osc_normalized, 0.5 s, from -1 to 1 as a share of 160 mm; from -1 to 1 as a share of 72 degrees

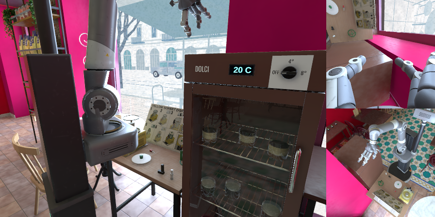R 597 53 795, 47 11 -88, 87 15 48, 77, tips 0 -52 176, 30 123 159, 0 49 178, -30 123 159. Base. Camera -171 -650 639, 60 76 -26, 78 -62 -1

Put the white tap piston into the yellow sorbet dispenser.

[0.016, 0.309, -0.755, -0.023, 0.041, 0.035, -0.01, 0.000, 0.000, 0.000, 0.000, 0.000, 0.000, 0.000, 0.000, 0.000, 0.000, 0.000, 0.000, 0.000, 0.000, 0.000]
